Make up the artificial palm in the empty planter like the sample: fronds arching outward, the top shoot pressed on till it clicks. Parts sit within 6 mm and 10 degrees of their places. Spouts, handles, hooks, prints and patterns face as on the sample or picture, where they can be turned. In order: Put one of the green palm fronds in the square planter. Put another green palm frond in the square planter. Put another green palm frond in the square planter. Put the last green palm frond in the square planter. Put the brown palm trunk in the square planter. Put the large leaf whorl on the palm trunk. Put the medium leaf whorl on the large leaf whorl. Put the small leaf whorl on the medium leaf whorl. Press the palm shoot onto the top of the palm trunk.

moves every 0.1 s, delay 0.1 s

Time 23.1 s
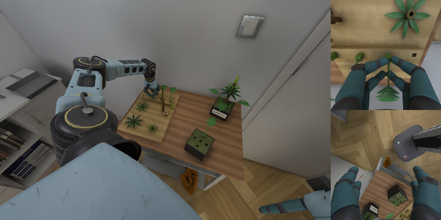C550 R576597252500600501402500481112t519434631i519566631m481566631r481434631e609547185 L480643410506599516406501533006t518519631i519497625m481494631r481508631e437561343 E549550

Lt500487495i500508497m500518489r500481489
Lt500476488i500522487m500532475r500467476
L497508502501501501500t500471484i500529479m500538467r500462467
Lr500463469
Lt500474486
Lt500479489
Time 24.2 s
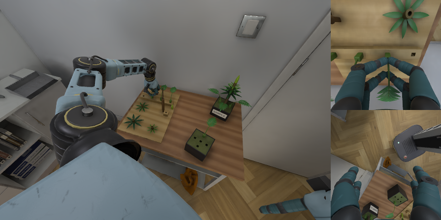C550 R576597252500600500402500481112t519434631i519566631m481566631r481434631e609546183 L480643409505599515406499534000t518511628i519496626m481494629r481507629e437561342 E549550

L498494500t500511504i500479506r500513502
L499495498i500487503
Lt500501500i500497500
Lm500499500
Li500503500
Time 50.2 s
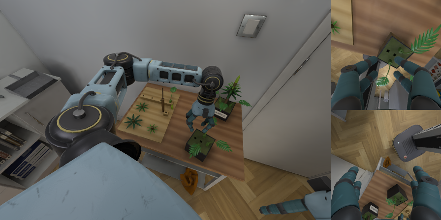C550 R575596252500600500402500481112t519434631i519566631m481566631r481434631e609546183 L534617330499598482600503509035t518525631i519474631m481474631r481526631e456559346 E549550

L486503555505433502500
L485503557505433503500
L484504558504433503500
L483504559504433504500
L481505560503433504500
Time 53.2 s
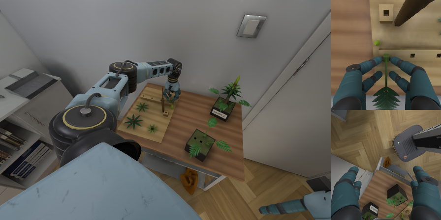C550 R575597252500600500402500481112t519434631i519566631m481566631r481434631e609546183 L510646399499600496406500534016t518517630i519484630m481484630r481515630e463568345 E549550

Lt500497501i500503501m500503501r500497501
Lt500496501i500504501m500504501r500496501
Lt500496500i500504500m500504500r500496500
Lt501500500i500501500m500505500r500495500
Lt500501500m500506500r500494500
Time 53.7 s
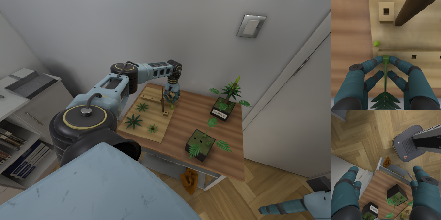C550 R575597252500600500402500481112t519434631i519566631m481566631r481434631e609546183 L510647399499600496406500534010t518513632i519487632m481489631r481510631e463569345 E549550

hold
Lm500505500r500496500
Lt500488495i500517492m500515492r500485492
Lt500477488i500532480m500530479r500470479
Lt500470481i500541468m500538466r500461466
hold
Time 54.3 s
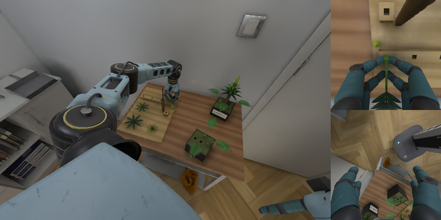C550 R575597252500600500402500481112t519434631i519566631m481566631r481434631e609546183 L510647399499600496406500534007t518512630i519489630m481495630r481505630e463569345 E549550

Lt500472483m500537468
Li500541469
Lt500473484
hold
hold
hold
L500498498
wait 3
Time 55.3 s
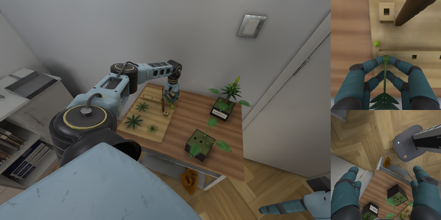C550 R575597252500600500402500481112t519434631i519566631m481566631r481434631e609546183 L510647399499600497406500534006t518511630i519489630m481496630r481505630e463568345 E549550

L500490499
L500482498501501500500
L503473497501507500500
L506469495500517500500
L515468490500533500500
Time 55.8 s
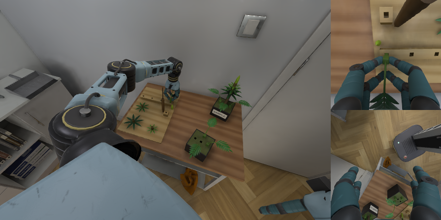C550 R575597252500600500402500481112t519434631i519566631m481566631r481434631e609546183 L511640398499600497408500540006t518511630i519489630m481496630r481505630e461566345 E549550

L524470485500548500500
L531474478500559499500
L534478473500565499500
L534481468500567499500
L533483465500568499500
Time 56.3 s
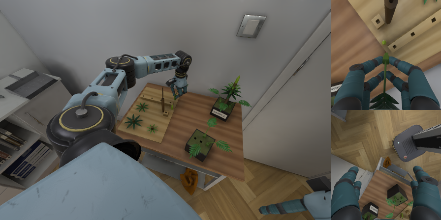C550 R575597252500600500402500481112t519434631i519566631m481566631r481434631e609546183 L522631391498600499459500591006t518511630i519489630m481496630r481505630e462563346 E549550

L530485462500568499500i499541468
L527486460500568499500e503493501
L524488459500568499500
L521489458500568500500
L517489458499568500500
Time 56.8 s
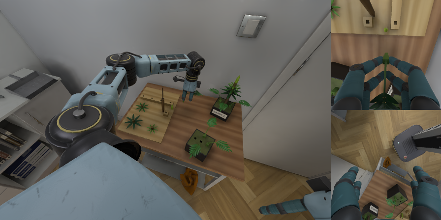C550 R575597252500600500402500481112t519434631i519566631m481566631r481434631e609546183 L533625376499600501548500588006t518511630i519489630m481496630r481505630e463560347 E549550

L514490457499568500500
L510490458499568499500
L507491458499568499500
L505491459499568500500
L503492460499568500500
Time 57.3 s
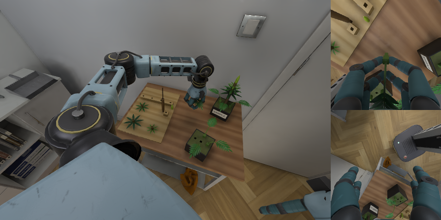C550 R575596252500600500402500481112t519434631i519566631m481566631r481434631e609546183 L537622360500600501599500516006t518511630i519489630m481496630r481505630e461560347 E549550

L500492462499568500500
L498493463498568500500e498496500
L496493464499568501500e498495500
L495494465499568501500e499496500
L494495466499568501500e499495501
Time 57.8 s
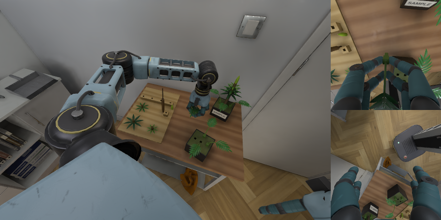C550 R575597252500600500402500481112t519434631i519566631m481566631r481434631e609547183 L536620346500600500573500431006t518511630i519489630m481496630r481505630e460559347 E549550

L494496467499568501500e498496501
L494496468499568501500i499541467e501499500
L493496469499568501500e500499500
L492498470499568501500
L492501471500565501500
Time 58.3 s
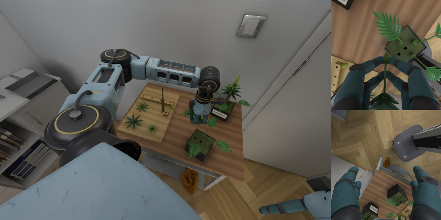C550 R575597252500600500402500481112t519434631i519566631m481566631r481434631e609546183 L534618333499600500490500401006t518511630i519489630m481496630r481505630e459557347 E549550

L494510476500554501500
L495519482500541500500
L497526490499525500500
L498527495
L499520498
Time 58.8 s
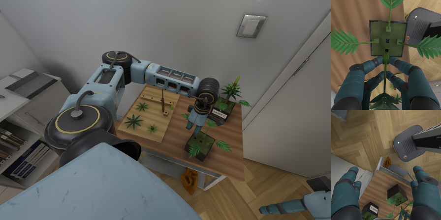C550 R575597252500600500402500481112t519434631i519566631m481566631r481434631e609546183 L532625327499600501440500420006t518511630i519489630m481496630r481505630e460560347 E549550

hold
L499505499t501474485i499541467
Li499541467
Li499541467
Lt500474485i499541467
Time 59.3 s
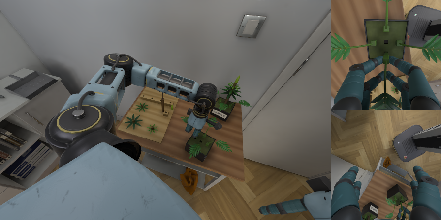C550 R575597252500600500402500481112t519434631i519566631m481566631r481434631e609546183 L532628327499600501439500421006t519511630i519489630m481496630r481505630e460561347 E549550

Li499541467
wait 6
L499504500503502499500
L498507500505503499500
L498510499505503499500
L499510499
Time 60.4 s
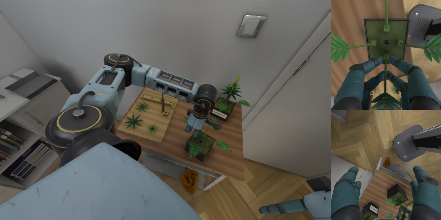C550 R575597252500600500402500481112t519434631i519566631m481566631r481434631e609546183 L532629327499600504438502422006t519511630i519489630m481496630r481505630e460561346 E549550

L499509499
L500508499
L499506500
hold
L499503500
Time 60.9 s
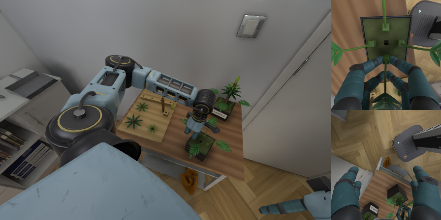C550 R575597252500600500402500481112t519434631i519566631m481566631r481434631e609546183 L532632327500600505437504423006t519511630i519489630m481496630r481505630e460562347 E549550

hold
hold
hold
L499506500
L499510500
L499514500
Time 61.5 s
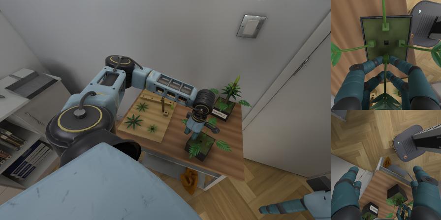C550 R576597252500600500402500481112t519434631i519566631m481566631r481434631e609546183 L532633327500600505437504423006t519511630i519489630m481496630r481505630e460563347 E549550

L499516500
L499517500
L499516500500501500500
hold
Lt499473483i500540469
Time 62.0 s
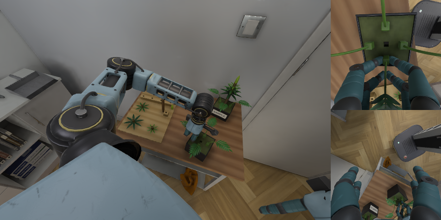C550 R576597252500600500402500481112t519434631i519566631m481566631r481434631e609547184 L533637328501600505437505423005t519511629i519489630m481496630r481505630e461564347 E549550

L499507500
L499502500
L499501500
hold
hold
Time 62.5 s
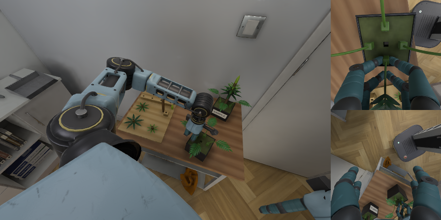C550 R576597252500600500402500481112t519434631i519566631m481566631r481434631e609546184 L532637328501600505436504423006t518511629i519489630m481496630r481505630e461564346 E549550

hold
L499501500t500485494i500523488m500521487r500478487
L499500500t500501500i500501500m500501500r500501500
Lt500502500i500498500m500498500r500502500
L500499499t500504500i500496500m500496500r500504500
L501493498t500510501i500490500m500485500r500515500
L504483496t500513501i500488500m500485500
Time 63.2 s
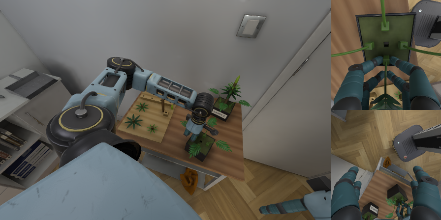C550 R575597252500600500402500481112t519434631i519566631m481566631r481434631e609546183 L532636327500600505436504423013t519515630i519486630m481492630r481508631e461564346 E549550

L508471493t500509501i500492500r500513500
L510460491500499500500t500502501e512486502
L507449493499498500500m500497500e506479503
L501441500498495498500t500500501i500498500m500496500r500503500e496477502
L487442516497491496500t500501500
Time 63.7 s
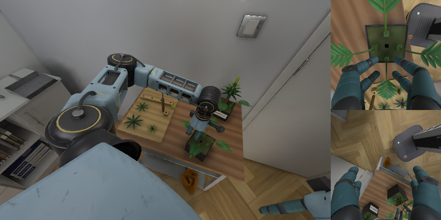C550 R575596252500600500402500481112t519434631i519566631m481566631r481434631e609546183 L535623325500600505437504422031t519524631i519477631m481478631r481523631e462558347 E549550

L473448533495487495500r500502500
L462457547494485494500
L456465555494483493500
L454471559494483492500
L453475560495483492500
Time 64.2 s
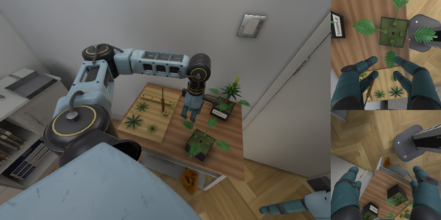C550 R575596252500600500402500481112t519434631i519566631m481566631r481434631e609546183 L525605339508600499452503412034t519525631i519475631m481475631r481525631e441553344 E549550

L452479560495483492500
L452481561496482492500
L452484561497482492500
L452487560497482492500
L455495555498484492500
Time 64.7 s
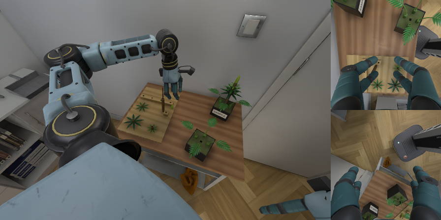C550 R576596252500600500402500481112t519434631i519566631m481566631r481434631e609546183 L507597363520598495474500403034t519525631i519475631m481475631r481525631e425551335 E549550

L461505547498486493500
L472515532
L483520517500495498500
L492517507
L497510501501499500500
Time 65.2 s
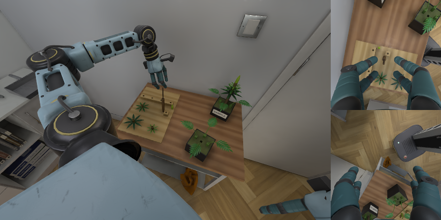C550 R576596252500600500402500481112t519434631i519566631m481566631r481434631e609546183 L495600379528596496488499401034t519525631i519475631m481475631r481525631e421551332 E549550

hold
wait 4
L500499498
hold
hold
L499505498t500498500i500502500m500503500r500497500
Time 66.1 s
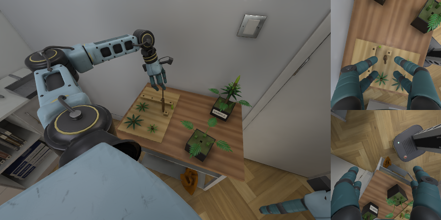C550 R576596252500600500402500481112t519434631i519566631m481566631r481434631e609546183 L495602379528596496489500401034t519525631i519475631m481475631r481525631e420551332 E549550

L498512499t500492498i500510498m500511498r500489497
L495524500t500497499i500504499m500504499r500495499
L494535500501500499500t500492498i500512497m500511497r500488497
L493542500t500500501i500501500m500501500r500499500
L494544500t500495499i500507498m500508498r500493498
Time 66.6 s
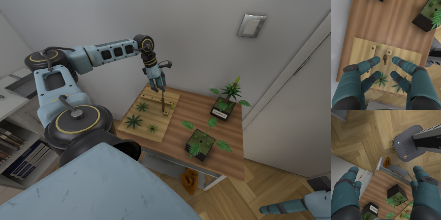C550 R576596252500600500402500481112t519434631i519566631m481566631r481434631e609546183 L493610379528596497489500401019t519518630i519483629m481483629r481516629e420551331 E549550

L495538499t500503501i500495502m500495502r500506502
L497530499t500503501
L498518499
hold
hold
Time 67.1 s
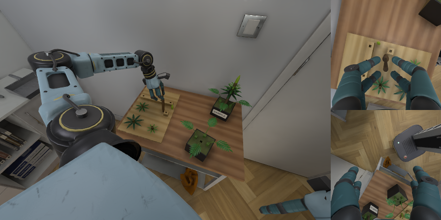C550 R576596252500600500402500481112t519434631i519566631m481566631r481434631e609546183 L492623379529596497489500401024t519521631i519480630m481480631r481520631e420552332 E549550

hold
hold
L500505499
L500511499
L500516499
L499517499t500495500i500504500m500504500r500495500
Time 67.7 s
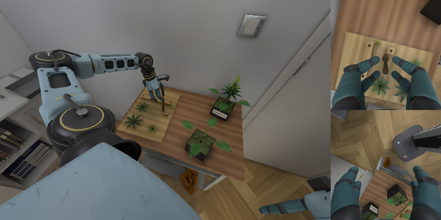C550 R576596252500600500402500481112t519434631i519566631m481566631r481434631e609546183 L492625380529596497489500401025t519521631i519480631m481480631r481521631e421552332 E549550

L499513499
L499508499t500495500m500504500
L500504499t500495500i500504500m500504500r500495500
Lt500495500i500504500m500504500r500495500
Lt500495500m500504500
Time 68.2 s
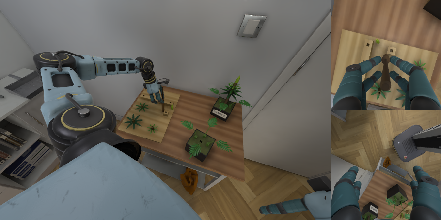C550 R576596252500600500402500481112t519434631i519566631m481566631r481434631e609546183 L492630380529596497489500401014t519515631i519484631m481484631r481515631e422553333 E549550

Lt500500499i500499500m500504500r500495500
Lt500501499m500504500r500495500
Lm500504500r500495500
Lm500504500r500495500
Lt500501500m500504500r500495500
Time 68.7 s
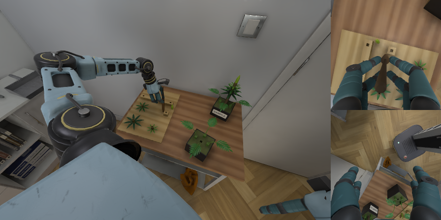C550 R576596252500600500402500481112t519434631i519566631m481566631r481434631e609546183 L492630380529596497489500401015t519514631i519483631m481490631r481508631e422553333 E549550

Lm500504500
Lm500500501r500499500
Lt500490496i500516493m500515492r500485491
Lt500496500i500504500m500504499r500498499
Lt500499500i500502500m500504499r500497499
Lt500490496i500517493m500519490r500481490
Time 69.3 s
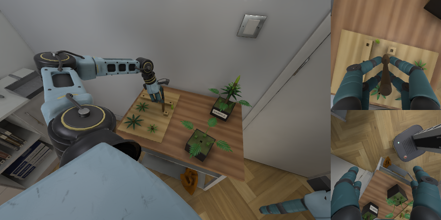C550 R576596252500600500402500481112t519434631i519566631m481566631r481434631e609546183 L492630380529596497489500401013t519513631i519485631m481493631r481505631e422553333 E549550

L500497498t500479489i500533481m500533477r500467477
L500490499t500475485i500539473m500538469r500462468
L501481499
L507471498500501500500t500475486m500538469
L517466495500502500500t500476486r500463469
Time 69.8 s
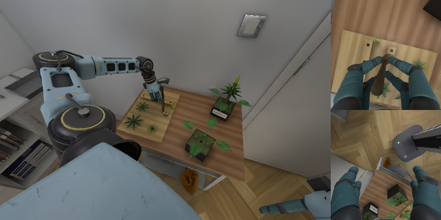C550 R576596252500600500402500481112t519434631i519566631m481566631r481434631e609546183 L492627380529596497489500401009t519512629i519486630m481494631r481503630e421552332 E549550

L534465490500505500500
L550468483499507500500
L559469476500509500500
L562471469500510500500e531502521
L560471462500510499500e531499519
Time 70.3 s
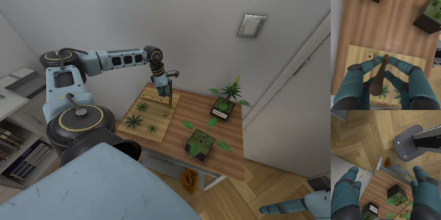C550 R576596252500600500402500481112t519434631i519566631m481566631r481434631e609546183 L507615375528596494481500402009t519512629i519486630m481494631r481503630e428553337 E549550

L557472456500510499500e532497518
L552472451500510499500e530496515
L546472446500510500500
L540473441500510500500
L534475436500510500500
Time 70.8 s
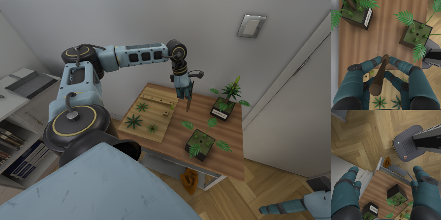C550 R575597252500600500402500481112t519434631i519566631m481566631r481434631e609546183 L528604357528596491468500405009t519512629i519486630m481494631r481503630e440552343 E549550

L527476432499510499500
L520479430499510499500
L512485430499510500500
L506494434499509500500
L502513452
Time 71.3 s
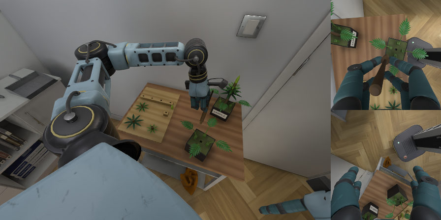C550 R575597252500600500402500481112t519434631i519566631m481566631r481434631e609546183 L537596331526596488456500410009t519512629i519486630m481494631r481503630e447551345 E549550

L500531472
L499539488
L499536496e500507500
L499524498
L499513499
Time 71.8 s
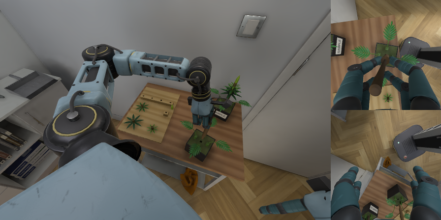C550 R575597252500600500402500481112t519434631i519566631m481566631r481434631e609546183 L538607322525596486453499412009t519512629i519486630m481494631r481503630e449554345 E549550

hold
hold
hold
Lt500477487i500538472
hold
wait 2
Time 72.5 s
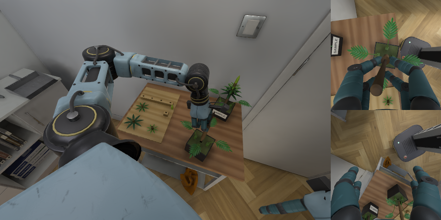C550 R575597252500600500402500481112t519434631i519566631m481566631r481434631e609546183 L537609322526596486453499412009t519512629i519486630m481494631r481503630e448554346 E549550

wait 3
L498503499502497499500
L498506498503494499500
L498510497504492498500
L499510496503493498500
L499508497502495499500
hold
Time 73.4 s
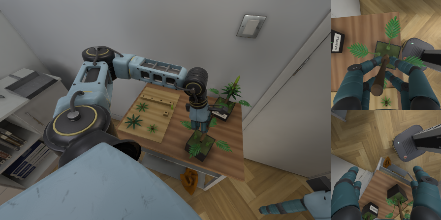C550 R575597252500600500402500481112t519434631i519566631m481566631r481434631e609546183 L537612321528596491459503409009t519512629i519486630m481494631r481503630e448555345 E549550

hold
hold
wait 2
L500502499500499499500
L500504498500498499500
L500506498
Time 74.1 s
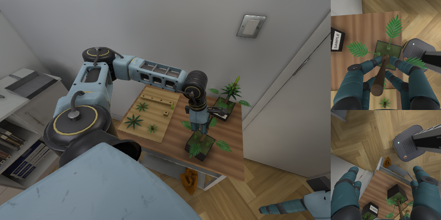C550 R575597252500600500402500481112t519434631i519566631m481566631r481434631e609546183 L537613321529595492461504408009t519512629i519486630m481494631r481503630e448555345 E549550

L499506499500498500500
L499507499
L499507499
L500508499
L500508499
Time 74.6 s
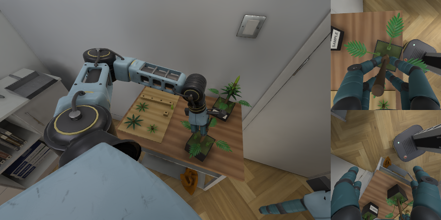C550 R575597252500600500402500481112t519434631i519566631m481566631r481434631e609546183 L537616321529595492463504407009t519512629i519486630m481494631r481503630e448556345 E549550

L500508499
L499508499
L499508499
L499508500
L499508500
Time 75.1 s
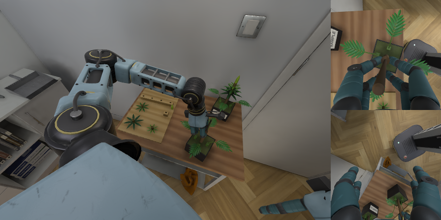C550 R575597252500600500402500481112t519434631i519566631m481566631r481434631e609546183 L537619321529595492463504407009t519512629i519486630m481494631r481503630e448557345 E549550

L499507500
L499507499
L499509499
hold
hold
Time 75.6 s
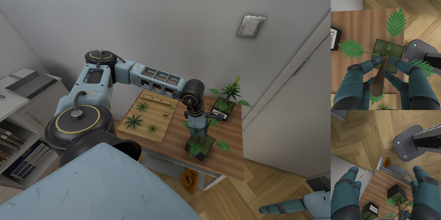C550 R576597252500600500402500481112t519434631i519566631m481566631r481434631e609547184 L537620321530595493463504407009t519511629i519486630m481494631r481503630e448558346 E549550

Lt500476487i500538475
L499508500
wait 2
L499504499t500487494i500521490m500522487r500479487
L499500499t499500500i500499500m500499500r500499500
Lt500502500i500498500m500498500r500502500
L500498499t500504500i500497500m500496500r500504500
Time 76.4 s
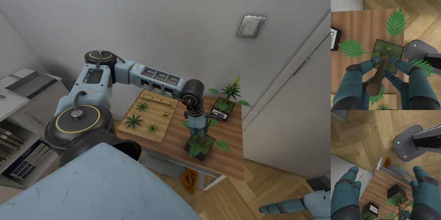C550 R576597252500600500402500481112t519434631i519566631m481566631r481434631e609546183 L537620321530595492463504407013t519513629i519484630m481491631r481505631e448558345 E549550

L500491499t500512501i500490501m500485500r500516500
L498481499t500516502i500486501m500485500r500519500
L491471502t500511502i500491501m500487500
L482466506t500502501i500499500m500494500r500509500
L466470512501499502500i500503500
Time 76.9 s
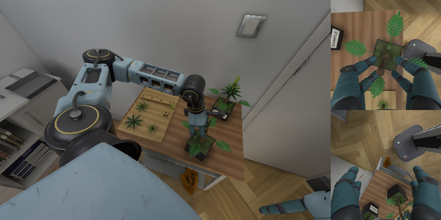C550 R575597252500600500402500481112t519434631i519566631m481566631r481434631e609546183 L535613322529595493463504407038t519527631i519473631m481477631r481523631e445556345 E549550

L452478519501498503500r500501500
L439492525501497506500
L431505529502497508500
L427514530502496509500
L426520531502496510500
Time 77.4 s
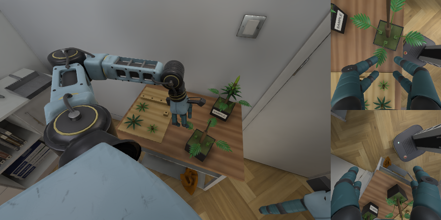C550 R576597252500600500402500481112t519434631i519566631m481566631r481434631e609546183 L514610331523597495466504406032t519524631i519476631m481476631r481524631e425552335 E549550

L425522531502495510500e454495460
L425523531502495511500e460496460
L425524531502495511500
L426525531502496511500
L426526531501496510500
